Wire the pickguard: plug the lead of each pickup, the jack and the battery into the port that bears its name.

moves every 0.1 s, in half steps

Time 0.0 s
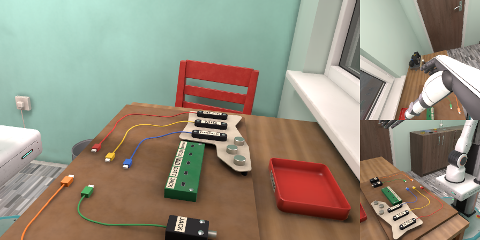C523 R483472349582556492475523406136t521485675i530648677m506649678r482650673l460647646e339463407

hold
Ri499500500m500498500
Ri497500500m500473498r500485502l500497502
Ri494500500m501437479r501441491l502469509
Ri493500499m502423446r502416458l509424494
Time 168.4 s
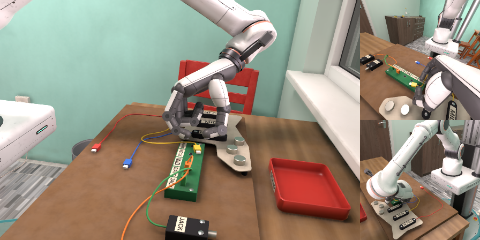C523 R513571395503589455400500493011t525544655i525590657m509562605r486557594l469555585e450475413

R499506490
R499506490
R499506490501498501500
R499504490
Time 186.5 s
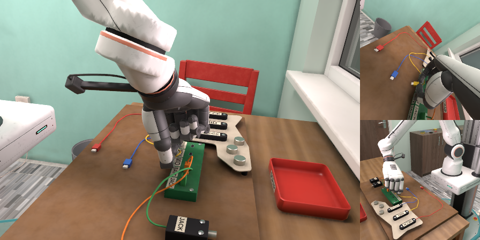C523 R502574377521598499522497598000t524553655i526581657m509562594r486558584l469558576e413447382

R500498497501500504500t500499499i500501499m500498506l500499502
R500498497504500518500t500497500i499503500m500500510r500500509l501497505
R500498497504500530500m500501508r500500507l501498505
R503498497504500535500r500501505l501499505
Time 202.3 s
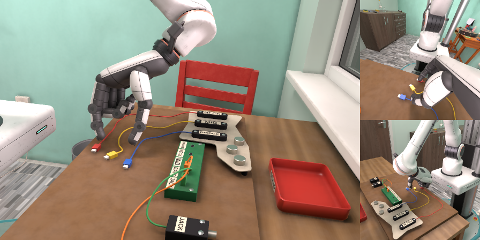C523 R470567393493591460402501519030t521527677i522596679m508561605r486557594l470555584e424451405

Rt500511500i500493500
Rt500512500
Rt500504499i500496499
Rt501514496i502484495m500500498r500500497l501501498
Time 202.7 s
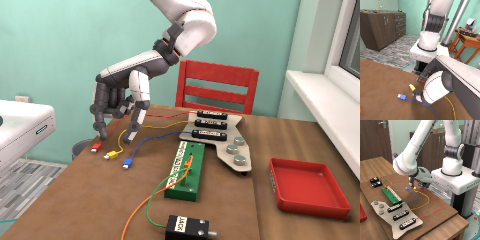C523 R470567393493591460402501519016t522538676i522590678m508561605r486557594l470555584e424451405

Rt500503500i500499500m500500501r499500500l501500500
hold
Rt499498502i499508502r500500501
hold
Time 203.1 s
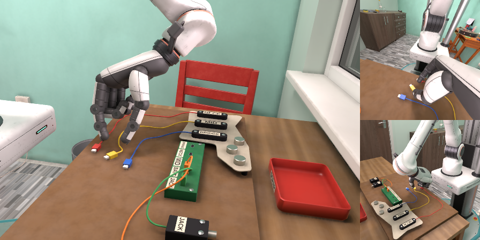C523 R470567393493591460402501519012t521542677i522589678m509562606r486557594l470555584e424451405

hold
R501500499501514499500
R504504496503528500500
R507506493503534500500
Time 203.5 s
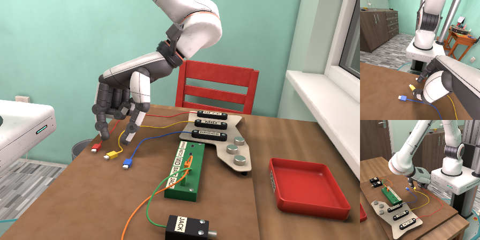C523 R470568393489592462404501529012t521542677i523589678m509562606r486557594l470555584e426452404

R507506493501536499500
R504504493501534499500
R504504493503534497500
R504504493503534497500
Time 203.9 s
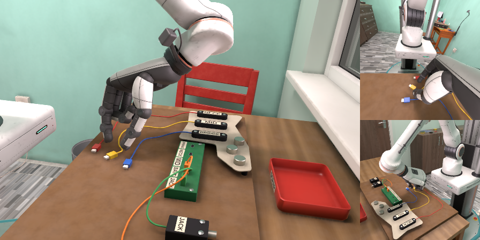C523 R472569391479592468417501556012t521542677i523589678m509562606r486557594l470555584e429454399

R506506494503530497500
R503504497501518499500m499500500
hold
R497498500500500500500
hold
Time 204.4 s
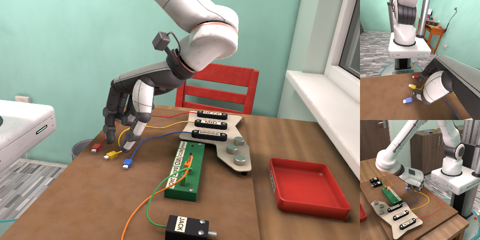C523 R472570391476593471425500566012t521542677i523589678m508562606r486557594l470555584e430455396

R499498499
R496500496i500501500
R494504491501502499500m499500499
R493506490i501501500
R496506493500502500500
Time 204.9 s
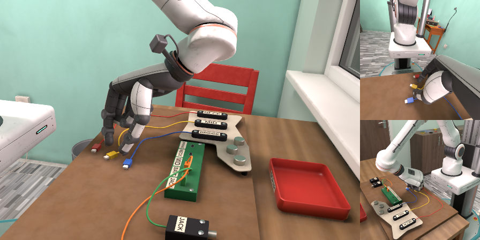C523 R472571389476593472425500566012t521542677i523589678m507562606r486557594l470555584e430455395

R497506497m499500500
R499506499i501501500
R497504500
R497504500
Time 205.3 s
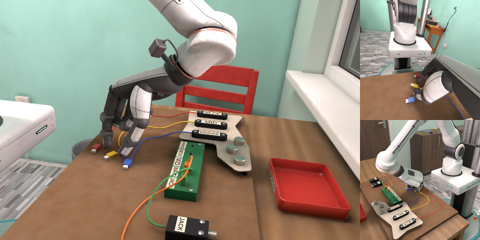C523 R471573389475593472426500567012t521542677i525589678m507562606r486557594l470555584e431455395

R497504500
R499504499m499500500
hold
hold
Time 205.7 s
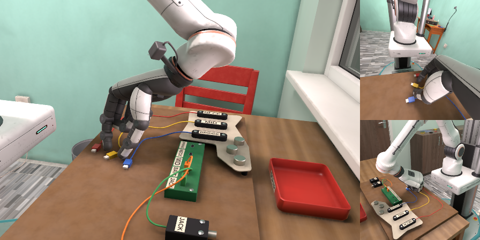C523 R471574389475593472426500567012t521543677i525590678m506562606r486557594l470555584e431455395

R497498500
Rm499499500
Ri501500500
hold
Ri501501500m499500499
Rm498500499
R500500500
hold
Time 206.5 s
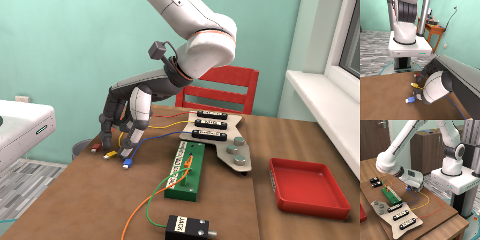C523 R471574389475593472425500567011t521543677i527589678m504562606r486557594l470555584e431455395

R499502499i500501501m499500500
Ri501501501
Ri501501500m498500500
R497502500
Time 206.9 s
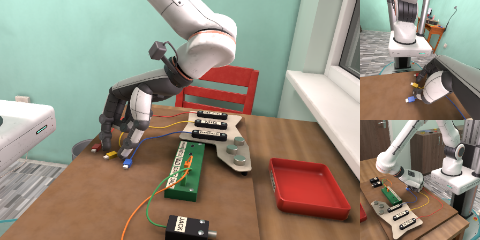C523 R472574389476593472425500567011t522543677i529590678m503562606r486557594l470555584e431455395

Rt499499500m498500500
Ri501501500
Rm498500500
hold
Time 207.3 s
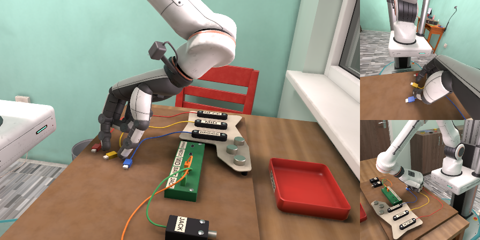C523 R472574389476593472425501567011t522543677i530589678m502562606r486557594l470555584e431455395

Rt499504500i499502500
hold
Rt499505500
Rt499506499i499502500
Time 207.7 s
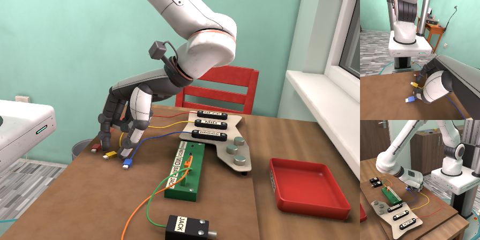C523 R472574389476593472425501567010t522544677i530591678m501562606r486557594l470555584e431455395

Rt499506499
Rt499507499i499506500
Ri499507500r499500500
Rt499505500i499507500
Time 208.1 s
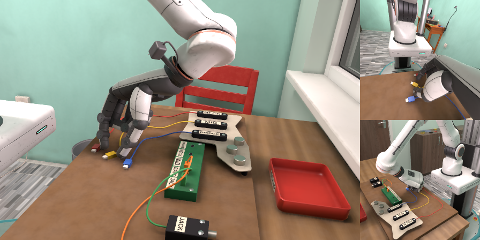C523 R472574389476593472425501567011t522547677i530597678m501562606r485557594l470555584e431455395

Rt499506499i499507500
Rt499506499i499506500
Rt499507499i499506500
Ri499506500
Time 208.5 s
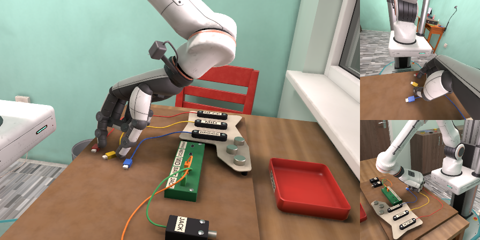C523 R472574389476593472425501567012t522550677i530606678m501562606r485557594l470555584e431455395

Ri499505500
Rt499507499i499504500
Ri499504500
R494502500m501500500
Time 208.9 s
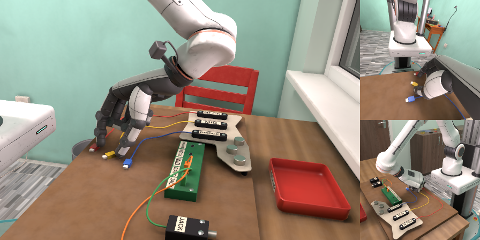C523 R472574389476593472425501567012t522554677i529612678m501562606r485557594l470555584e431455395

Rt499506499i499503500
Ri499503500
Rt499505499i498502500
Rt500502499i498498500m500500499r500500499
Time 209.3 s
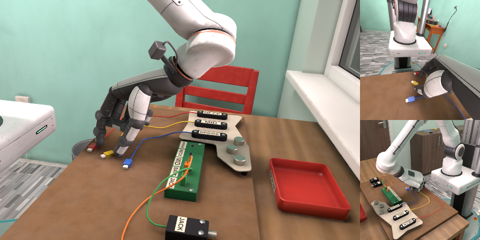C523 R472574389476593472425501567010t522557677i528615678m502562606r485557594l470555584e431455395

Rt500505498i498494500m500500496r500500496l500501497
Rt500507497i499491500m500499495l501501496
Rm500499495r500500496
Ri499495499m500499495r500501496l501501496
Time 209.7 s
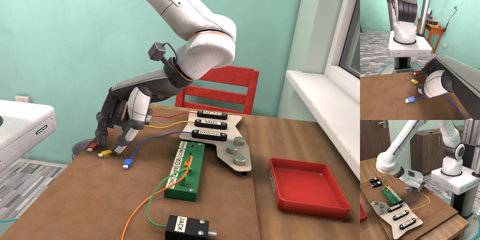C523 R471574389475593472425500567000t522564674i526606678m502561600r485557589l470556580e431455395

Rt500503499i499497499m500500495r500501496
Rt499495502i498499500m499501506r500500505l500499505
Ri498500501
hold
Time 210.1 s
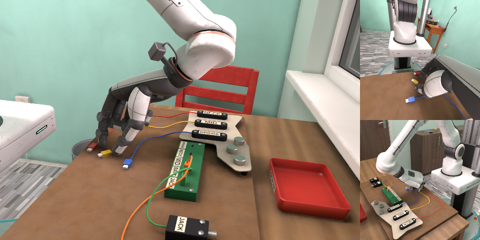C523 R471574389475593472425500567002t521561675i525608678m501560603r485557593l469555584e431455395

Rt500498501
Rt500499501
hold
Rt500497500i498499499
Rt501501499i499495499m501502500r500500498l501500498
Rt501505498i499491499m501500497r500500496l501501496
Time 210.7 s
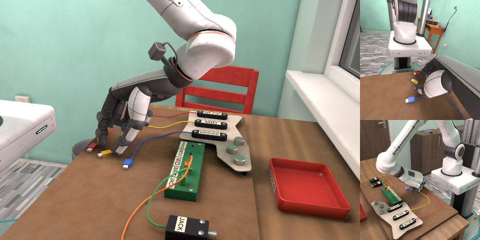C523 R471574389475593472425500567002t522561675i525608678m502561603r485557593l470555583e431455395

Rm501499495l502501496
Rm500499495r500500496l501501496
Rt499493502i498502500m499502506r500500504l500499504
Rt499495503i498499501
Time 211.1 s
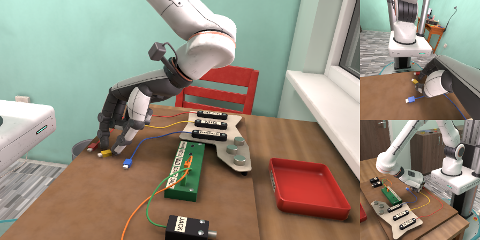C523 R471574389475593472426500567000t522562675i524604678m502560601r485557592l470555582e431455395

Rt499496502m500502507
Ri498497500
Ri498495499
hold
Ri499496500
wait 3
Ri499498499r500500499
Rt500502499i499494499m500502500r500501497l501501498
Rt500505498i499491499m500501497r500500496l501501496
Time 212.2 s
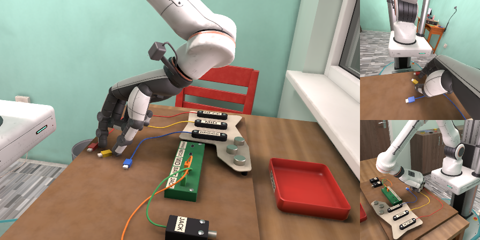C523 R471574389475593472425500567001t522561676i524608678m502560603r485557594l469555585e431455395

Ri499491499m500499495r500500496l502501496
Rm500500495r500500496l501501496
Rt500502499i499495499m500500495r500501496l501501496
Rt499494503i498499501m500503508r500500504l500499504
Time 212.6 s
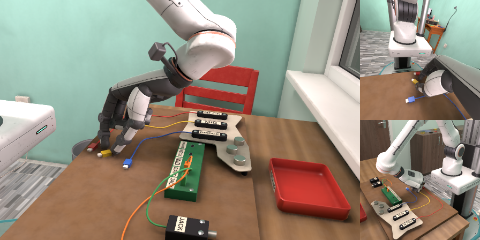C523 R471574389475593472426500567000t522566674i524600677m502560596r485558588l470557579e431455395

Rt499493503i498499501
hold
Rt500496501
Ri499494499
Rm500503504
Ri499494499
Ri499496500
Ri499499500
Rt500501499i499495499m500503502r500500498l501500499
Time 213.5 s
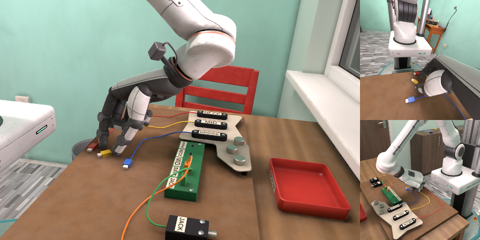C523 R471574389475593472425500567000t522562676i524608678m502560602r485557594l470555584e431455395

Rt501505498i499491499m500501498r500500496l501501496
Ri499490499m500500495r500500496
Ri499492499m500500495r500500496l501501496
Rt499478502i498488500m499502505r500500503l500500503
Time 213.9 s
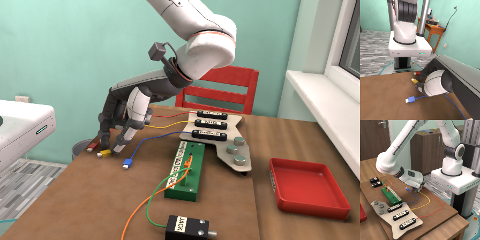C523 R471574389475593472426500567000t523566674i523600677m502559596r485557589l470557580e431455395

R499496499i499490500m499500504r500500503l500498504
R499494499t499480502m500503507
R500490500t500491501m500501504r500500502l501500502
R499486501t500497500i500490499
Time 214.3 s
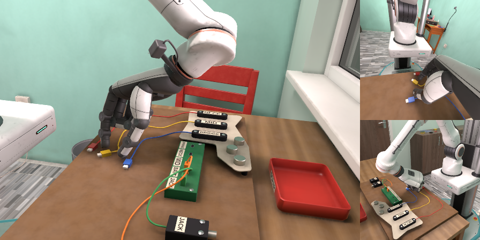C523 R472573389475593472425500567014t521543677i523600679m501557599r485557593l470555584e431455395

R497486500m500504506
R499486499m501504506
R499490499m501502503
R499492499m501504506
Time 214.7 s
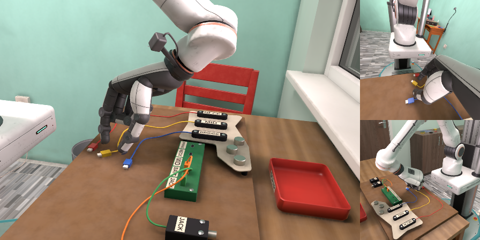C523 R472570389476593472426500567014t521543676i524600679m501557599r485557593l470556585e429454395

hold
Rm501504505r499500500
hold
Rm500502503
Ri500491499m500504505
Rm500502503
hold
Rm500504505
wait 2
Rm500502503
Ri499492499m500503504
Rm500502503
Rm500504505
Ri500492499m500502503
Rm500504505
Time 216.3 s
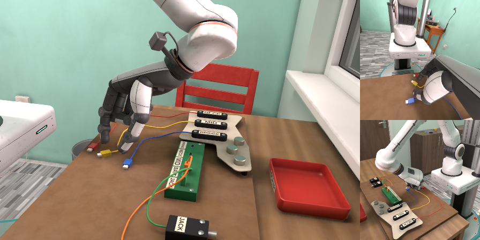C523 R471570389475593472425500567013t521543676i526597679m501557600r484557594l469556585e429454395

Rm500502503
Ri499493499m500504504
Rm500502502
Ri499493499m500503504
Rm500502503
Rm500503505r499500500
Rm500502503
Rm500503504
Ri500493499m500502502
Rm500504504
Rm500502502
Ri499494499m500503504
Rm501502503r499500500
Rm501503504
Rm501502502
Rm500503504
Rm500502502
Rm500503504
Rm500502502
Ri500494499m500503504
Rm500502503
Rm500503504
Rm501501502
Rm501503504
Rm501502502
Rm500503504
Rm500502502
Rm500503504
Rm500501502
Rm500503504
Rm500501502
Rm500503504
Rm500501502
Rm500503503
Ri499496499m500502502
Rm500503503
Rm501501502
Ri499496500m500502504
Rm500501502
Rm500503503
Ri499495499m500502502
Rm500503503
Rm500501502
Rm501502503
Rm501501502
Ri500496499m500503503
Rm500501502
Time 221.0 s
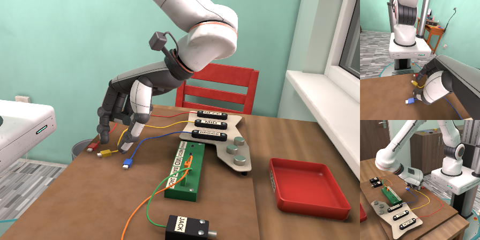C523 R471570389475593472425500567012t521543676i530594679m500559602r483557594l469556585e429454395

R497498500500502500500t500493500i499503499m500502503
R497494503497512503500t500488500i498509500
R497490506496522504500i498508500m500501502
R497490506496526504500m500501501
